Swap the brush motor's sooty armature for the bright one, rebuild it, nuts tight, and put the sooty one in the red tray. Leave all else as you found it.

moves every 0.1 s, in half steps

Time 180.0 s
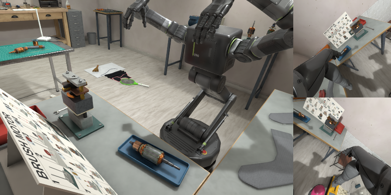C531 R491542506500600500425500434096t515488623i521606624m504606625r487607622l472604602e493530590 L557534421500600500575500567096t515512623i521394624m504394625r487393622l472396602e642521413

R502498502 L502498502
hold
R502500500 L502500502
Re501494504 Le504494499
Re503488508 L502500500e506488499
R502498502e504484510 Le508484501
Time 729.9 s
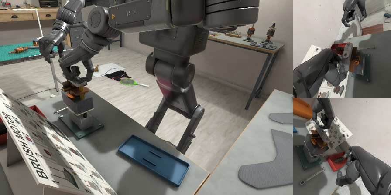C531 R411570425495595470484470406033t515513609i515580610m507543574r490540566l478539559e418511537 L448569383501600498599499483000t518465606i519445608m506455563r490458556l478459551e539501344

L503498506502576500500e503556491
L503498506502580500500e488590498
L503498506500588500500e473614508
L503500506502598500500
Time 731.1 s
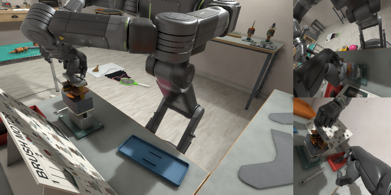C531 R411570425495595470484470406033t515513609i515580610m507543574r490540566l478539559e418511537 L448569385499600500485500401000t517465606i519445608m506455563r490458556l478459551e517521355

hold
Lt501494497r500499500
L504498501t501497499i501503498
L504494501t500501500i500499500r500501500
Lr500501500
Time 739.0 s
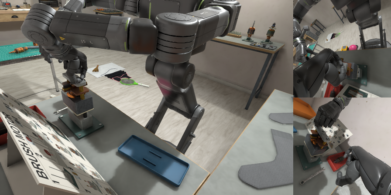C531 R411570425495595470484470406033t515513609i515580610m507543574r490540566l478539559e418512538 L448569385499600500486500401001t518466606i519445608m507455562r490458556l478458551e517522355

hold
L504496499t500494497i501507496r499499500
L504494499t500497499i500503499r500499500
Lt500501500i500499500r500501500
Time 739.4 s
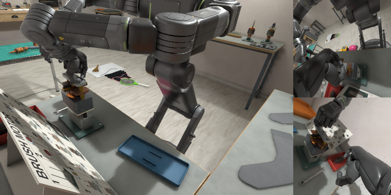C531 R411570425495595470484470406033t515513609i515580610m507543574r490540566l478539559e418512538 L448569385499600501485500401001t517466607i519446608m507455562r490457556l478458551e517522356

L504496499498492500500r500501500
L504496497498456500500t500502500i499497500
L502498498498418500500t500503500i499497500
L503498495500392500500t500504500i499493500m500501505r500500503l500502504e584496444
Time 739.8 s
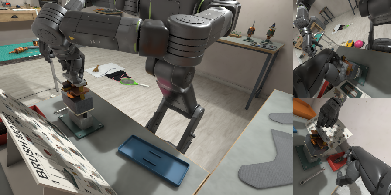C531 R411570425495595470484469406033t515513609i515580610m507543574r490540566l478539559e418512538 L448569385500600499520499402005t517469607i518442608m507455562r490458556l478458551e523522351

L503498495502388502500t500501500m500502507r500501504l500501503
L503496495500394502500m500501508r500501507l501502506e575464460
L502498500500404502500m500500506l500500503e554446473
L502496500500410502500m500500505r500501504l500500503
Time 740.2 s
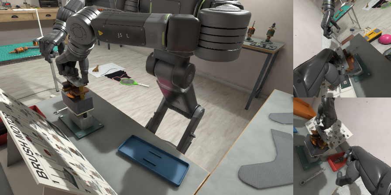C531 R411570425495595470484470406033t515513609i515580610m507543574r490540566l478539559e418512538 L448569384500600498578499437008t517469607i518437608m507456572r490459563l478460556e537516343

L502496500502416502500m500500502r500500502l500500502
Re500500500 L504498499502418500500m499500502r500500502e512468498
Re500498500 L506498499502418500500e500486502
L506498497500414500500l501500501
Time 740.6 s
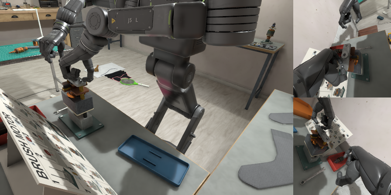C531 R411570425495595470484470406033t515513609i515580610m507543574r490540566l478539559e418511537 L448569384501600499599499488008t517469607i518437608m506457574r490460565l478460558e540509342

L504496497500410502500
L502496500500402500500
L504498499500392500500l500501501
L504498499498386500500e420496543
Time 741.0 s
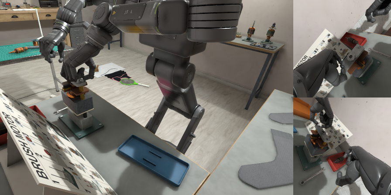C531 R411570425495595470484470406033t515513609i515580610m507543574r490540566l478539559e418511537 L449569384501600500586499552008t517469607i518437608m506457574r490460566l479461559e533508345

R502498500 L506498499498384500500
L506498499498384500500
L506500501500386498500e417512562
L507500503500386498500e424482569
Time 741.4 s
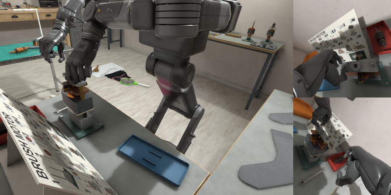C531 R411570425495595470484470406033t515513609i515580610m507543574r490540566l478539559e418511537 L449569384500600500526500597008t517469607i518437608m506457574r490460566l479461560e517510355

L507498503500386498500e429460574
L505496503500386500500
L503496504500388500500
Re500502502 L505500503500388498500e456516556
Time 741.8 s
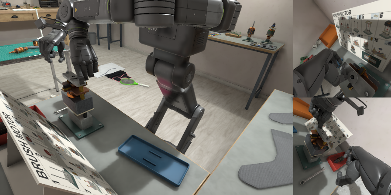C531 R411570425495595470484470406033t515513609i515580610m507543574r490540566l478539559e418511537 L449569384500600501451499587008t517469607i518437608m506457574r490460566l479461560e505508368

L505500503500398498500e464494552
L502500502500434500500
L502504502
hold
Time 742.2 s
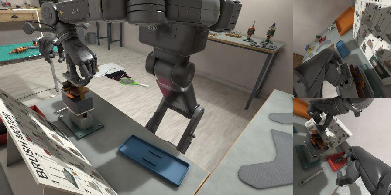C531 R411570425495595470484470406033t515513609i515580610m507543574r490540566l478539559e417511537 L449570385501600501422500562008t517469607i518437608m506457574r490460566l479461560e501507374

hold
hold
hold
Lt500497500i501504500
Lt500495500i501506500
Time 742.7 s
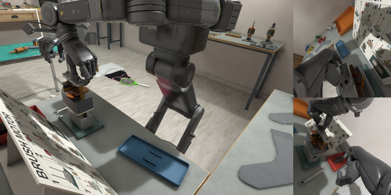C531 R411570425495595470484470406033t515513609i515580610m507543574r490540566l478539559e418511537 L449570385501600501422500563005t517468607i518439608m506457574r490460566l479461560e501508374

hold
hold
Lt500500498i500503498
Lt500499498i500503498m500500498r500500498l500500498
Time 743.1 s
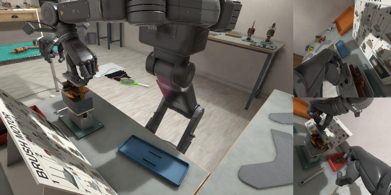C531 R411570425495595470484469406033t515513609i515580610m507543574r490540566l478539559e418511537 L449570385501600501422500563001t517466606i519443608m506457574r490460566l479461560e500508374

Lm500500497r500500497
Lt501497499i501503499l501500498
Li501503499m500500498l501499498
Lt500496499r500499499
Li500503499
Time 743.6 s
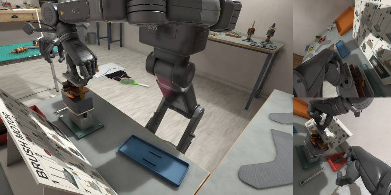C531 R411570425495595470484469406033t515513609i515580610m507543574r490540566l478539559e418511537 L449570385501600501422500563000t518465606i519444607m506457570r490459563l479460556e501508374

Lm500500499
L504498499500510500500
L504500497500546500500e512498484
L504500497500584500500e523502466
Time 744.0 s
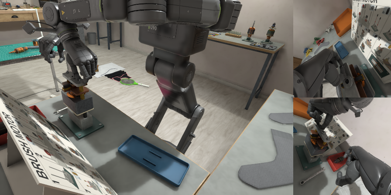C531 R411570425495595470484470406033t515513609i515580610m507543574r490540566l478539559e417511537 L449570385501600501429500571000t517465606i519444607m506457570r490459562l479460556e501507373

L504498497500608502500
L501498496500612502500e539470455
L501498496500614500500
L502500498500614500500t501496498i501504498m500500499r500500499l500500499
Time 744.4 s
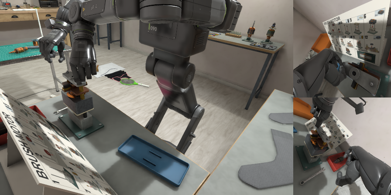C531 R411570425495595470484469406033t515513609i515580610m507543574r490540566l478539559e418511537 L449570384501600501485499599000t517465606i519444608m506457570r490459562l479460556e509503364

L500500498500614500500
L500498498500612500500
L500498500500612500500t501495498i501505497r500500499l500500499
L500498500500612502500e579496449
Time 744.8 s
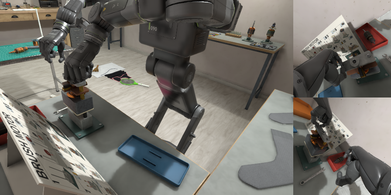C531 R411570425495595470484470406033t515513609i515580610m507543574r490540566l478539559e418512537 L449570383501600500565499576000t517465606i519444608m506457569r490459561l479460555e523501352

L498500502500612502500t501494498i501507497m500499498r500499498
L500500502500610500500t501493497l500500499
L501498504500600500500t501492497i501508496
L501500504502590500500
